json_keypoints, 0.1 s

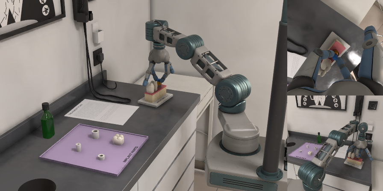R 513 -407 106, 0 0 -100, -94 35 0, 13, tips 0 -16 158, 112 0 148, 0 16 158, -111 0 148. Camera -51 1443 837, 30 -87 -39, -95 -33 -1
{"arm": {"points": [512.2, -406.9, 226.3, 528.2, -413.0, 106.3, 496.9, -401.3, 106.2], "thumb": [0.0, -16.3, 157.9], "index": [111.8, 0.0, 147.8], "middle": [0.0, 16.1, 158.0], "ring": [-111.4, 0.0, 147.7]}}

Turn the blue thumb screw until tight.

{"arm": {"points": [512.4, -406.8, 226.4, 519.1, -414.7, 106.5, 505.9, -399.7, 106.4], "thumb": [0.0, -12.0, 155.5], "index": [111.9, 0.0, 147.1], "middle": [0.0, 9.6, 155.0], "ring": [-111.4, 0.0, 147.6]}}
